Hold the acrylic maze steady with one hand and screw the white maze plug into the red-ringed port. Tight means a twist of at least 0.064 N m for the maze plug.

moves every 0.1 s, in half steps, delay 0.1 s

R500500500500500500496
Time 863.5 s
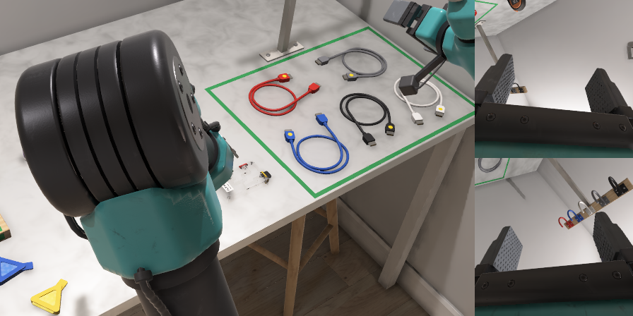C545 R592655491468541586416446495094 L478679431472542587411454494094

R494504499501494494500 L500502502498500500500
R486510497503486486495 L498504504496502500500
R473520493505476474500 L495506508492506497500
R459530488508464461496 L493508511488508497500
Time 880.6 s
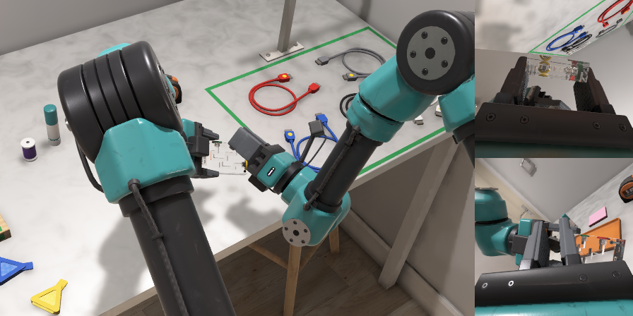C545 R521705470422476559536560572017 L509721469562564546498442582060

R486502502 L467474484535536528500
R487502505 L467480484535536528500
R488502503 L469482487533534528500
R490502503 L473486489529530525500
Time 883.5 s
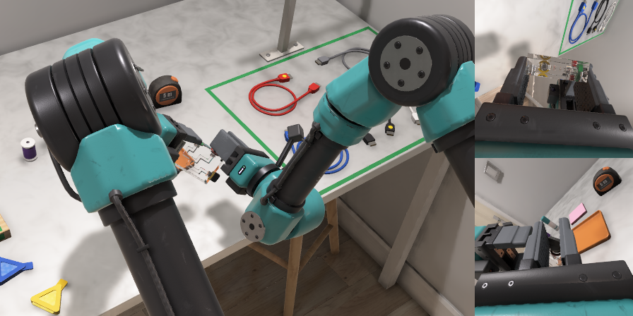C545 R514710472437496578558564550017 L497713464560565547552424538060

R500504500481528486500
R500502500479528486500
R502502500479526486500
R502504498481524486500
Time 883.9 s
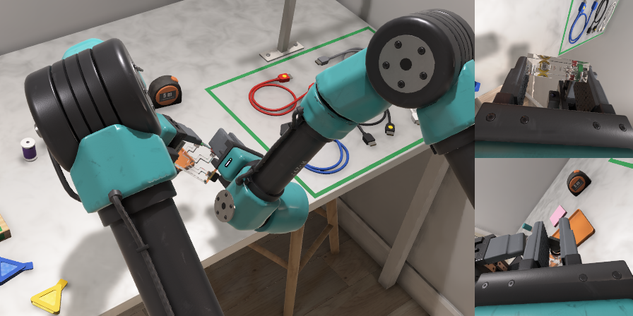C545 R514710472455513588573563527017 L497713464560565547552424538060

R500504498485522488500
R500502498489516493500
R500500498490510495500
R500498498
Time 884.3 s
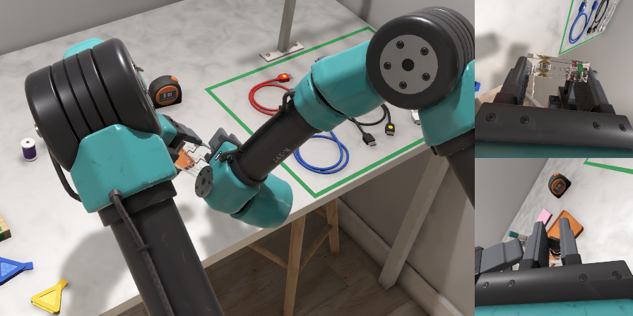C545 R515711472470525592580560510017 L497713464560565547552424538060

R502496500
hold
hold
hold
R500498498500500500517
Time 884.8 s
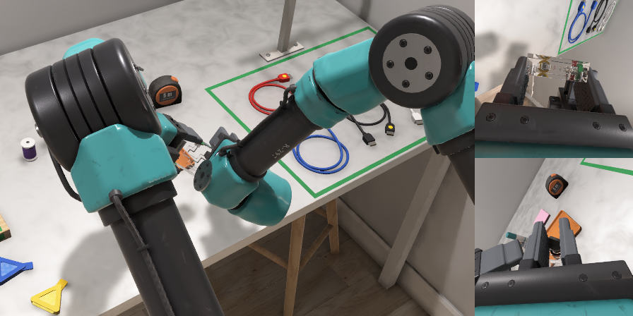C545 R515710472471526592580559508017 L497713464560564547552423538060

hold
hold
hold
hold
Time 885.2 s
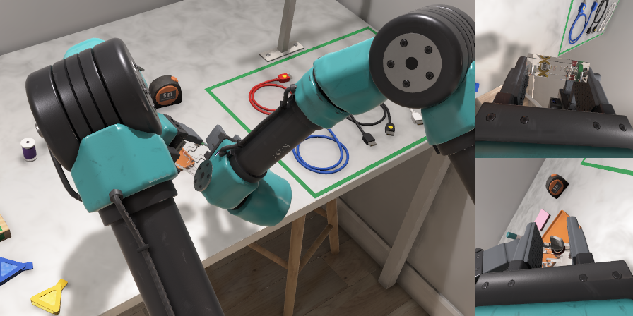C545 R515710472471526592580559508034 L497713464560565547552424539060

hold
R500500502498498498500
R500500502494494495500
R500498502490490495500
R500498502487484491500
R500498502483480488500
